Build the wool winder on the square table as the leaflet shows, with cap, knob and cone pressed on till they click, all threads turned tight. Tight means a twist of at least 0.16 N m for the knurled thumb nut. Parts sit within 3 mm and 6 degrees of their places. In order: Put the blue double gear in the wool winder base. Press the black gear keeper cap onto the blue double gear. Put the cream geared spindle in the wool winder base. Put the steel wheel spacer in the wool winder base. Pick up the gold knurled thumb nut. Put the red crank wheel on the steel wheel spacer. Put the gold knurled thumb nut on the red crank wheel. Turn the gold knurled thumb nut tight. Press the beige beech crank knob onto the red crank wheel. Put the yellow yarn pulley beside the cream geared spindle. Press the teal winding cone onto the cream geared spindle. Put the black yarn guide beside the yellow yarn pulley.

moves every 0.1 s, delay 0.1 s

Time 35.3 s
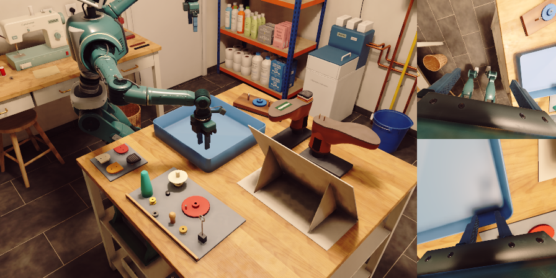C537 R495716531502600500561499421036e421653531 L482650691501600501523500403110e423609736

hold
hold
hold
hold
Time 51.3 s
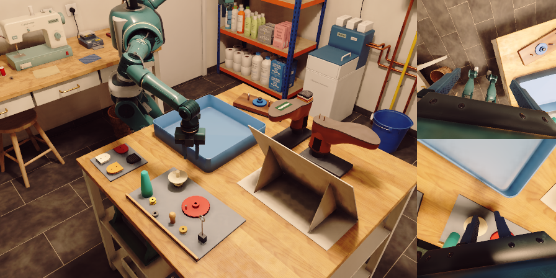C537 R484715510501600501600499496034e429639556 L527651720500600500519500402110e469609767

R480499468500496500500
R486499478500497501500
R493500489
hold
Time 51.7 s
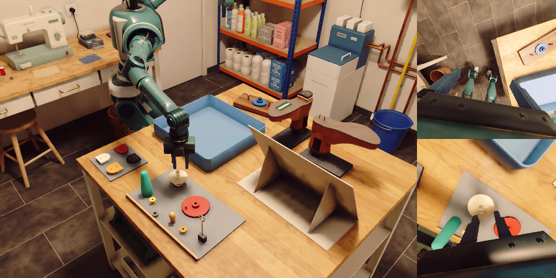C537 R476715497501600501600499501034e433642556 L527651720500600500519500402110e469609767

R500500500
hold
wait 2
R499500499
hold
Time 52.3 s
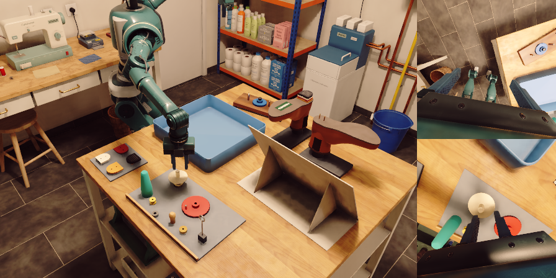C537 R476715497500600500600500501034e433643556 L527651720500600500519500402110e469609767

hold
hold
R495507504
R491514507500500499500e485499500
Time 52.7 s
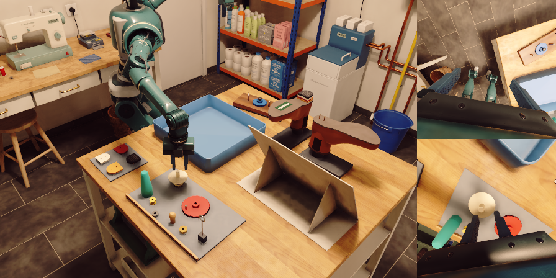C537 R476716497500600500600500501034e434643556 L527651720500600500519500402110e469609767

R492518505
R496520503
R499518502
R500513500
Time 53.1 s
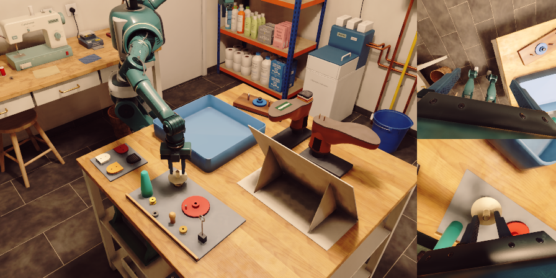C537 R473724499501600500600499501034e430643556 L527651720500600500519500402110e469609767

R500506499
hold
hold
R500500500500500500466
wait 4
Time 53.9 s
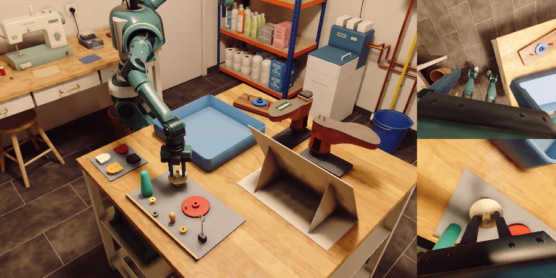C537 R473726499501600500600499501034e432644556 L527651720500600500519500402110e469609767

hold
hold
hold
hold
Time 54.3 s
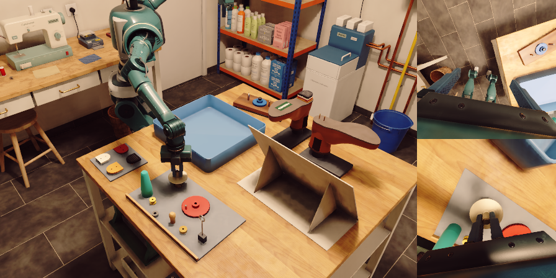C537 R473726499501600500600499501015e432644556 L527651720500600500519500402110e469609767

hold
R501487501
R503474504
R509467513500502500500
R517466523500503500500
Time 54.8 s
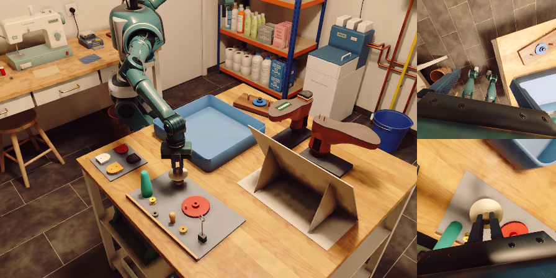C537 R473721500501600500600499501015e429642556 L527651720500600500519500402110e469609767

R524468530500504500500
R528472534500505500500
R531482538500506500500
R533491541501506500500e504501500
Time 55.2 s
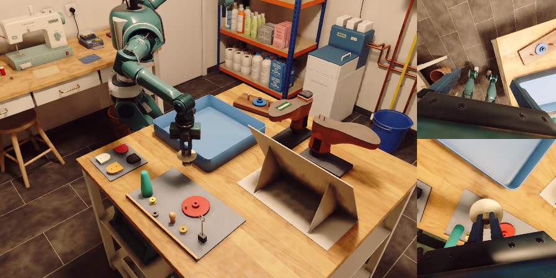C537 R483707512501600500600499495015e425636557 L527651720500600500519500402110e469609767

R534497542501506499500e508505499
R534499542500506499500e511506499
R533500542500506500500
R534500542501506500500
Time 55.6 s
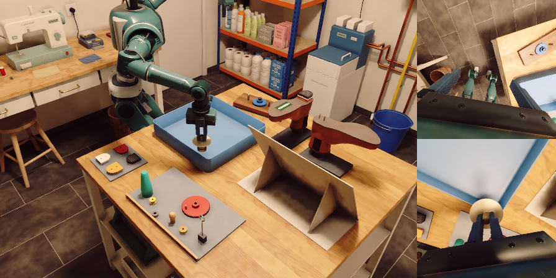C537 R497704530501600500599499486015e428637556 L527651720500600500519500402110e469609767

R534500542501506500500
R533500542500506499500
R533500542500506499500
R534500542500506500500
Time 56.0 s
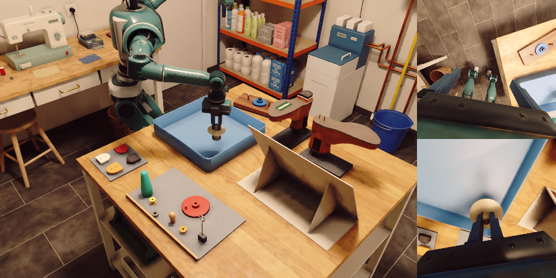C537 R512704548501600500597499477015e438642556 L527651720500600500519500402110e469609767

R534500542500506500500
R533500542500506499500
R533500542501506499500
R533500542501506500500
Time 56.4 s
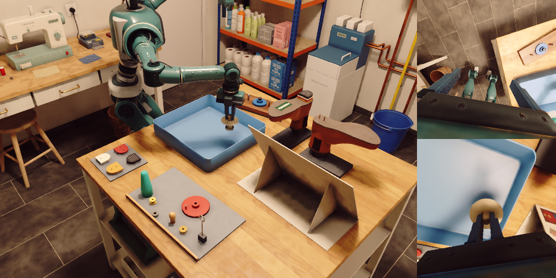C537 R527704567501600500595499468015e452650559 L527651720500600500519500402110e469609767

R534500542500506500500
R534500542500506500500
R533499542500506500500e539509526
R533500542500506499500
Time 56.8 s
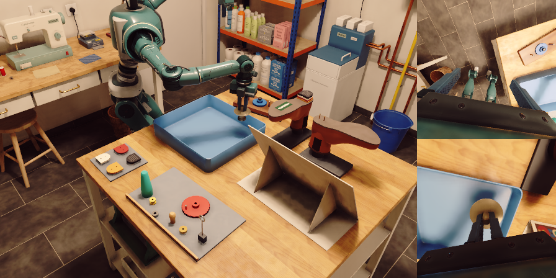C537 R542704585501600500591500459015e469658568 L527651720500600500519500402110e469609767

R533500542500505499500
R533501542500505500500
R533502542500506499500
R532504540500506499500
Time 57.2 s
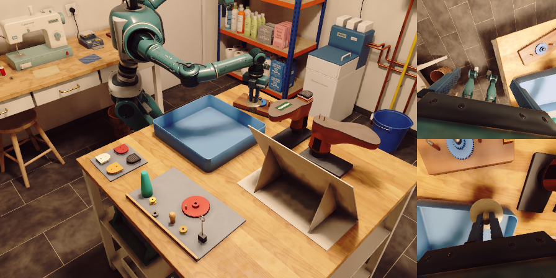C537 R557704603500600501588500452015e485660582 L527651720500600500519500402110e469609767

R527504534499505499500
R521503526499503500500
R511501514500502500500
R503500504
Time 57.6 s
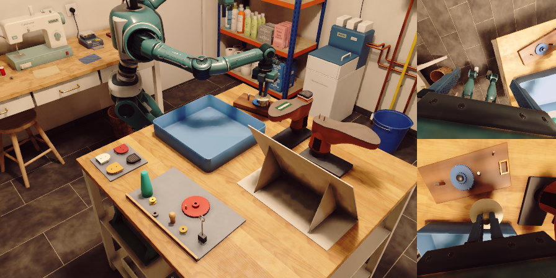C537 R569706618501600500584499445015e497660598 L527651720500600500519500402110e469609767

hold
R500500500
hold
R500500500 B505505501
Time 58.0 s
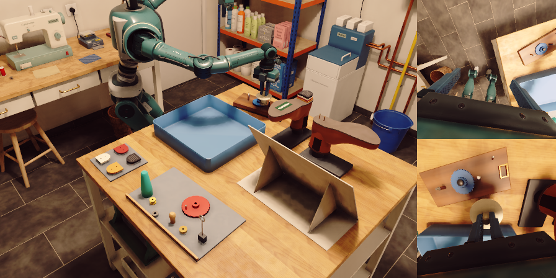C537 R569706619501600500583499445015e497660599 L527651720500600500519500402110e469609767

B513513504
B520521506
B523525506
B522523506
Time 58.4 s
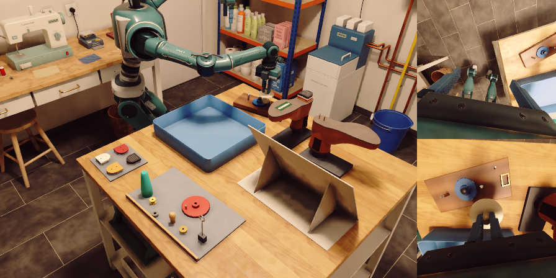C537 R574706627501600500584499445015e502660606 L530651727500600500520500402110e472609773

B515516504
B506507502
hold
hold
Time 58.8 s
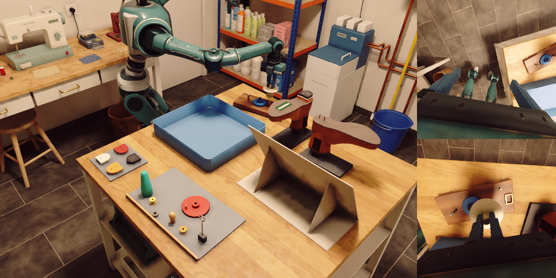C537 R580706638501600500584499447015e508660616 L535651738500600500521500402110e476609783

hold
hold
hold
hold
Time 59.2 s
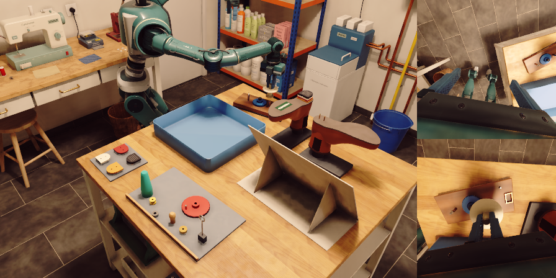C537 R580706637501600500584499446015e508660616 L535651737500600500521500402110e476609783

R501506499
R503511499
R502513499
R501511500
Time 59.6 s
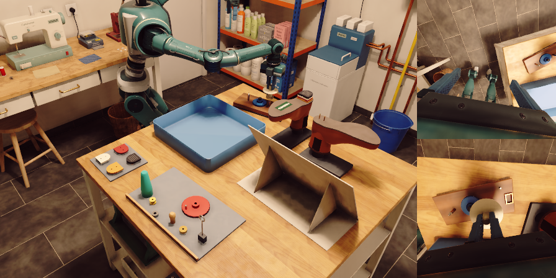C537 R580708637501600500584499446015e508661616 L535651737500600500521500402110e476609783

R500509500
R500507500
hold
hold
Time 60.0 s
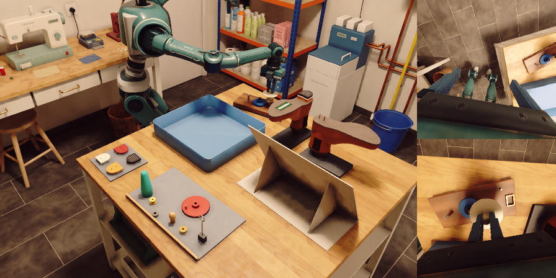C537 R580712637501600500584499446015e508662617 L535651737500600500521500402110e476609783

R500500500
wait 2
R500504500
R500509500
R500512500
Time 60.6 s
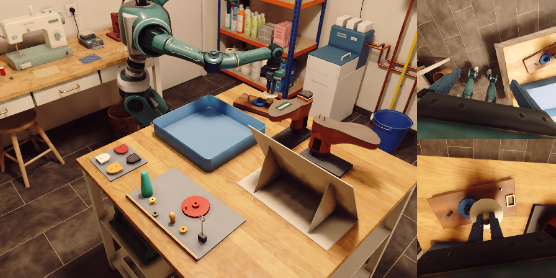C537 R580713637501600500584499446015e508663617 L535651737500600500521500402110e476609783

R500513500
R500512500
R500509500500500500511
R500505500
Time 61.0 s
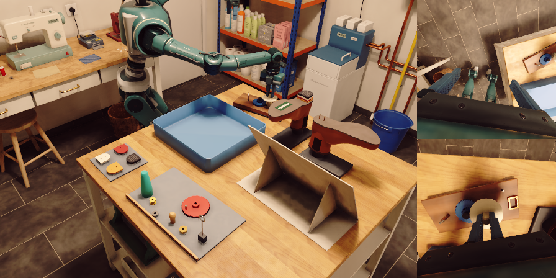C537 R580719637501600500584499446015e508665617 L535651737500600500521500402110e476609783

hold
hold
R500498500
R499488499
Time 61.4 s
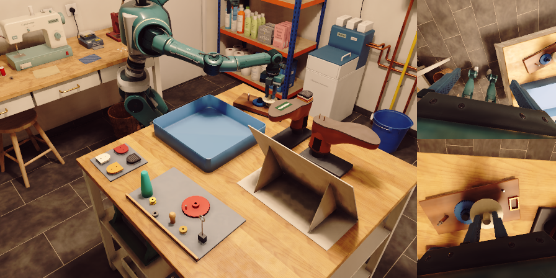C537 R581720637501600500584499446026e508665618 L535651737500600500521500402110e476609783

R497477496500500500516
R491476487500502500500
R483482478500503500500
R475492467500504500500
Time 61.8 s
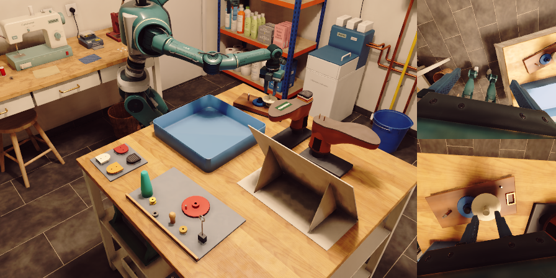C537 R579712634501600500584499445040e506663614 L535651737500600500521500402110e476609783

R470499460501504501500
R468502458501505501500
R468502458500505500500
R468502458500505500500
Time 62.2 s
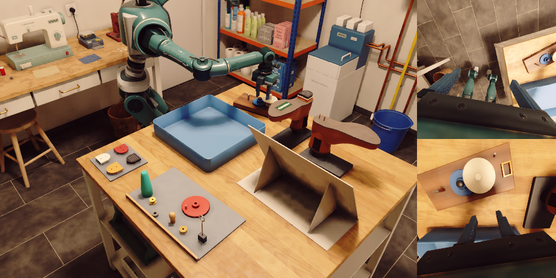C537 R566711618501600500580500440042e494663596 L535651737500600500521500402110e476609783

R468502457500505501500
R467503457500505501500
R467503458500505500500
R468502458500505500500
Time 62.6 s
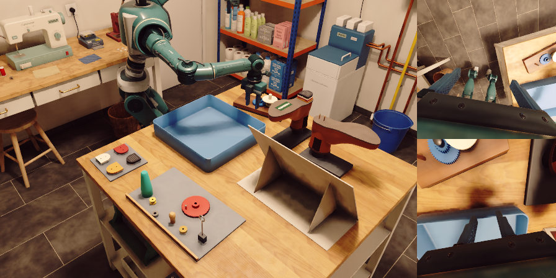C537 R552712600501600500575499434042e479659583 L535651737500600500521500402110e476609783

R468501458501504501500
R468502457501504501500
R468502457500505500500
R467502458500505500500
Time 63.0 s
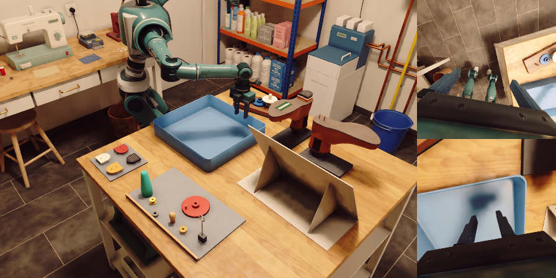C537 R538713581501600501571500429042e463651574 L535651737500600500521500402110e476609783

R467502458500505500500
R468502457500505500500
R468502458500505501500
R467502458500505501500
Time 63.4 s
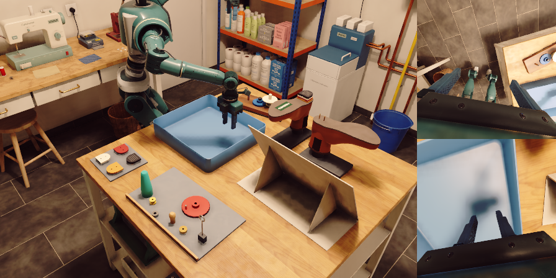C537 R523714563501600501565500424042e451641572 L535651737500600500521500402110e476609783

R467502458500505500500e482491499
R468502458500505500500
R468502458500505500500
R467502457499505500500
